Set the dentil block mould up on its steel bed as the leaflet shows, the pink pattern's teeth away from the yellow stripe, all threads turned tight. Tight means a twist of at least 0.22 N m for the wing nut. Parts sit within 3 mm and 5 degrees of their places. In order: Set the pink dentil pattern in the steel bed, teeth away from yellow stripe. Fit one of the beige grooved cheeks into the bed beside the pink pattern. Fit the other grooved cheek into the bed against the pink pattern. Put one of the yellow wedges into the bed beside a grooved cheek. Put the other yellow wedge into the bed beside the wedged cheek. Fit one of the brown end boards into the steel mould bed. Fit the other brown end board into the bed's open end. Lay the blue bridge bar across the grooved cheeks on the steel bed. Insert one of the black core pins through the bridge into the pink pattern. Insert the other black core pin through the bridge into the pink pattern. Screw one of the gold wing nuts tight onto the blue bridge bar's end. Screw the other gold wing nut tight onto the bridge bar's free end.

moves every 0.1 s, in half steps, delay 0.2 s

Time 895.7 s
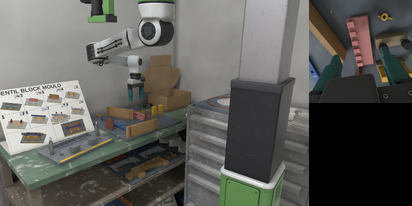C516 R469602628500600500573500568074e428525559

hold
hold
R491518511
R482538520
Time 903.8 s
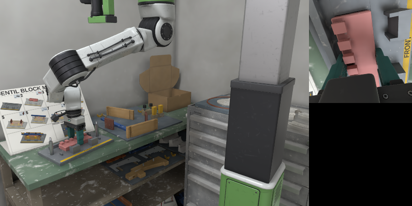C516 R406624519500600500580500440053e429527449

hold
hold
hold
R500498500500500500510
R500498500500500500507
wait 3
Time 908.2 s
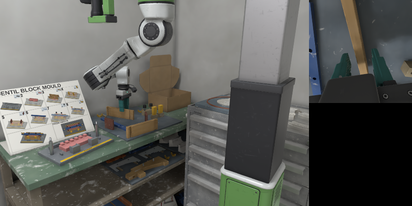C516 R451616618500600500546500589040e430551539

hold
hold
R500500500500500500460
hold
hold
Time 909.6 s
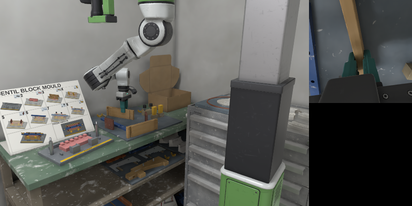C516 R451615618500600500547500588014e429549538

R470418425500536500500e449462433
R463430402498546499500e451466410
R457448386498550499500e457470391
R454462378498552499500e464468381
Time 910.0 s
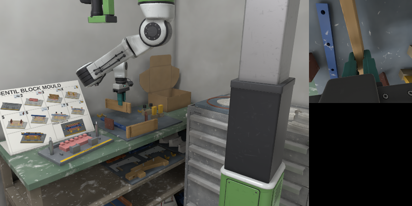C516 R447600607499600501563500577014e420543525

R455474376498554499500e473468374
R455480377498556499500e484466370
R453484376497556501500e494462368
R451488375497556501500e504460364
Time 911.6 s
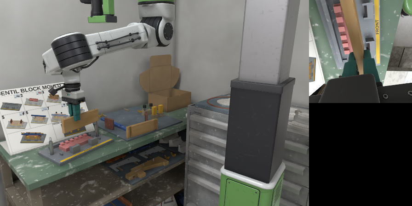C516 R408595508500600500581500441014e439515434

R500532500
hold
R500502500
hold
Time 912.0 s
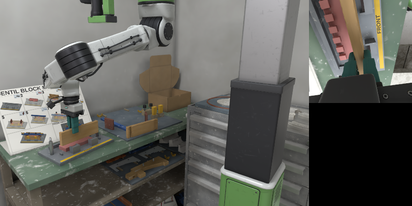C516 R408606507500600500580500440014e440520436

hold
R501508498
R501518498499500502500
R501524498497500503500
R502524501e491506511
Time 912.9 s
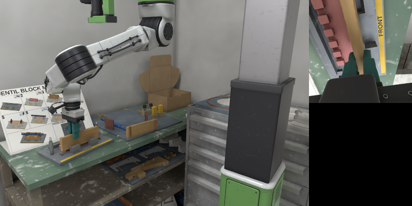C516 R408612507498600498580500440014e438523437

R502506501503500497500
R498510499507500494500
R498510499506500496500
R498506499
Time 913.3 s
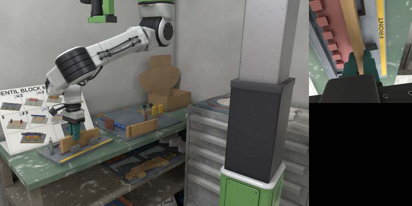C516 R408614507499600499580500440014e439524437

hold
hold
R500502500500500500526
hold
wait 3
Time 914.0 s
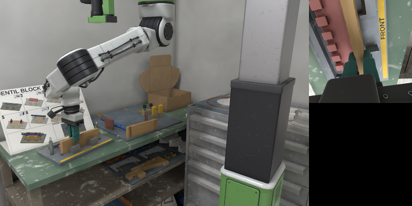C516 R408615507500600501580500440014e440525437

hold
hold
hold
R502484501
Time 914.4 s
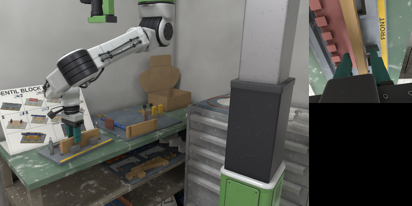C516 R408616507500600501580500440040e440525437

R505456502
R526438516500504500500
R562438539500508500500
R592452559500510500500
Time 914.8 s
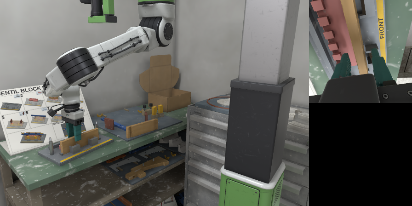C516 R409610508500600501580500440040e440521436

R606470567498510499500
R611484570498512499500
R613492571498512499500
R613496571500512500500
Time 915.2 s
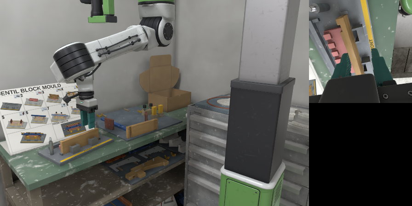C516 R428601520500600500575500434040e434522441

R612498572500512500500
R609500569500512500500
R604502567500510500500
R587508555501508498500
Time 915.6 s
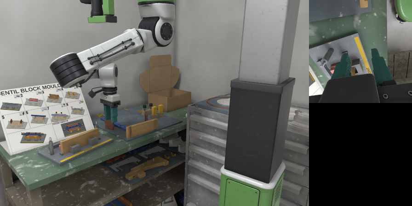C516 R452600535499600500569500428040e425534459

R565516540501508498500
R538516524
R517508512500502500500
hold
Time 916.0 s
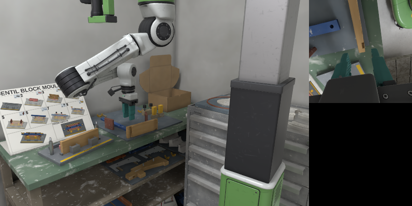C516 R468603545500600500564500423040e423545476

hold
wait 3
R498500499
hold
hold
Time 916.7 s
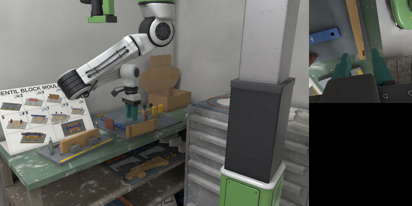C516 R469603546500600500564500423040e423545476

R500500500
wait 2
R513508510
R525516522
R533528528
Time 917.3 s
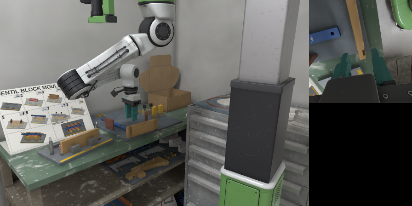C516 R470604546500600500564500423040e424546477

R532536527
R522544519
R509544509
R502536501
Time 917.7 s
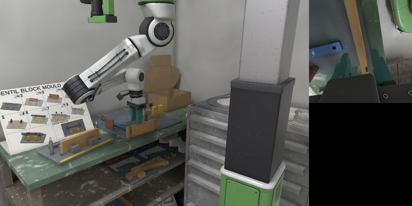C516 R476611552500600500564500423040e426553485

R500524500
R500512500
R500504500
hold
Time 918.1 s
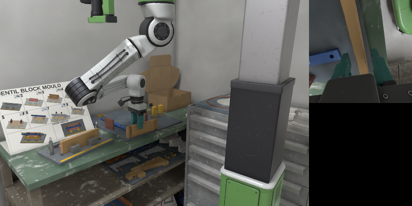C516 R476617552500600500564500423040e427554485

hold
R500498500500500500460
hold
hold
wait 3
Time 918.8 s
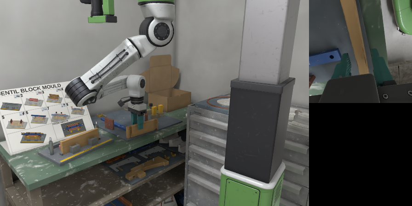C516 R476617552500600500564500423032e427554485

hold
hold
R500496500
R498478499e501500498
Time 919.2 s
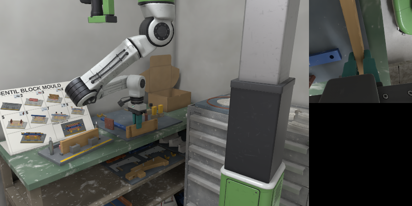C516 R476617552500600500564500423014e427554484

R493454497500498500500
R471430487500496500500
R443418476500494500500
R415424464500494500500
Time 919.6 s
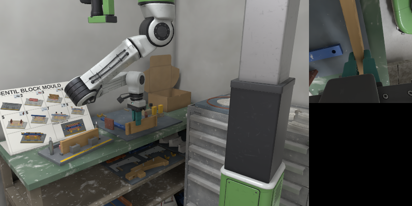C516 R473609551500600500565500424014e425551483

R398440458500492500500
R387458453500492500500e508426400
R383470452500492500500
R382478449500490500500
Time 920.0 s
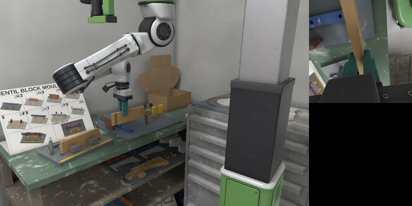C516 R453595542500600500569500428014e423536465

R380482450500490500500
R380486450500490500500
R380490450499492502500
R380494450499492502500
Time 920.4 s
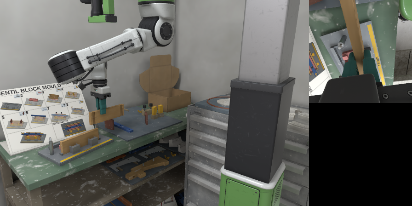C516 R428592532501600500574500432014e428524450

R382498451500490500500
R382506451500490500500
R393520454499492502500
R432548471
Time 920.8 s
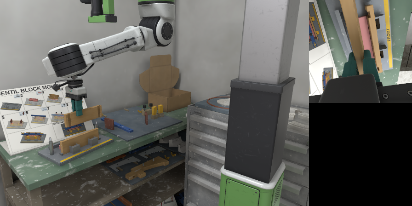C516 R403592522501600500578499437014e430520445

R474572490501498503500
R497568501
R504546502500500500500
R504522502
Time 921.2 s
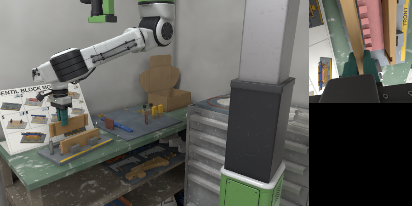C516 R394604518500600500579500439014e431526446

R502508501
hold
hold
hold
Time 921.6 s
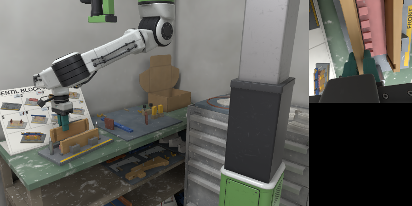C516 R394607518500600500579500439014e431528447

hold
hold
R502498501
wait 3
R501508498503498499500e501500498
R501520498503498497500
R501526498506498496500
R502526501
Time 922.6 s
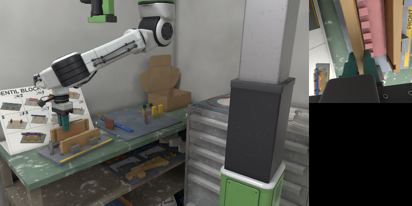C516 R394608518501600501580500440014e432529447

R500522500503500499500
R500516500
R498508499
R497504497
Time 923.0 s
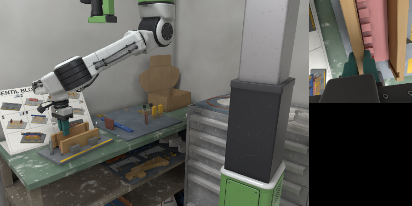C516 R394613518502600503580500440014e433532447

R497504497497500503500
R500506500493498506500
R501506503
R501504503
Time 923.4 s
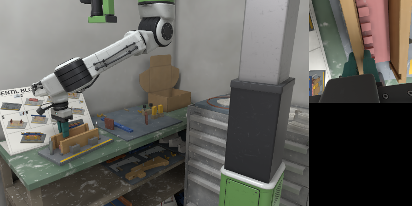C516 R394615517501600502580500440014e432532448

hold
hold
R500502500500500500526
hold
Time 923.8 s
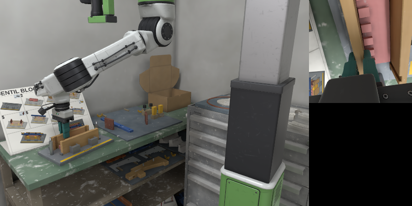C516 R394615518500600500580500440014e432532448

hold
hold
hold
hold
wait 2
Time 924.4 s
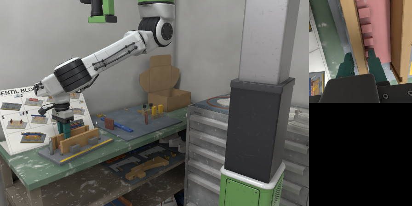C516 R394616518500600500580500440037e432532449

R502494501
R503470503
R509444509500496500500
R537432534500484500500
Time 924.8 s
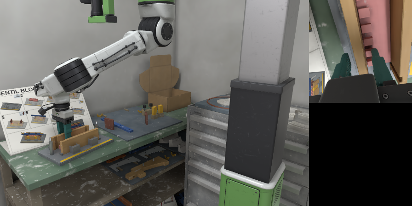C516 R394615518500600500580500440040e432531448

R569436562500474500500
R588454581500468500500e477504531
R595472587500464500500e473516545
R598486590500462500500
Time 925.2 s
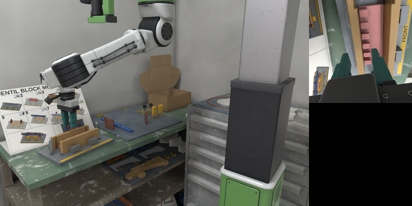C516 R404602527500600500587500451040e429529450

R599492591498462499500
R601496592499462497500
R600498594501462498500
R599498591500462500500
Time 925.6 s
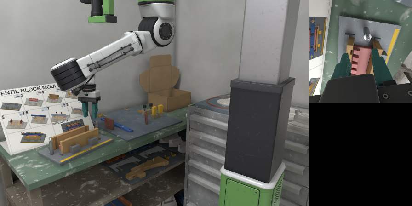C516 R424599545500600500597500476040e424538465

R599500591500462500500
R599500591500462500500e489532622
R599500591500462500500e480504631
R599498591502462501500e489500637
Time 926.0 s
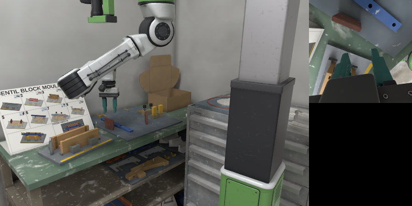C516 R445599565500600500600500503040e422548489

R599500591503462499500e504504638
R599500591501462498500e519506638
R599500591500462500500e533508636
R601500592500462500500e540500634
